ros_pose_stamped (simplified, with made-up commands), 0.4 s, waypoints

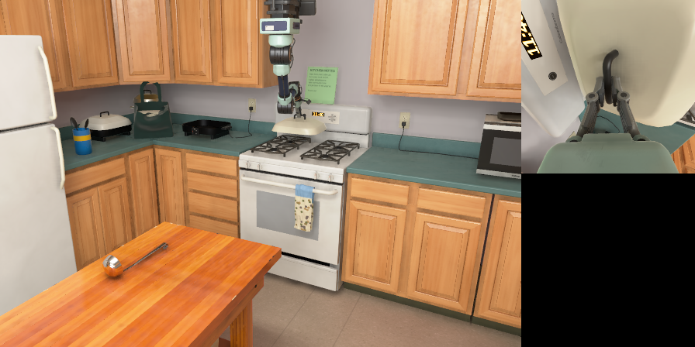R 548 103 1155, 44 0 -90, -90 0 -44, 11. Base. Camera -2220 -1029 1661, 85 44 -30, 46 -89 0
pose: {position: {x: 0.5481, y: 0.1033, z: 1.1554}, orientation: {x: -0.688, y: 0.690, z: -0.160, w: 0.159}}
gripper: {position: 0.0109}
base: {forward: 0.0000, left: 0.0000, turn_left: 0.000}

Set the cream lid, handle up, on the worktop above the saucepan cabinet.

pose: {position: {x: 0.5481, y: 0.1043, z: 1.1563}, orientation: {x: -0.687, y: 0.690, z: -0.161, w: 0.159}}
gripper: {position: 0.0001}
base: {forward: 0.0007, left: -0.0921, turn_left: 0.001}
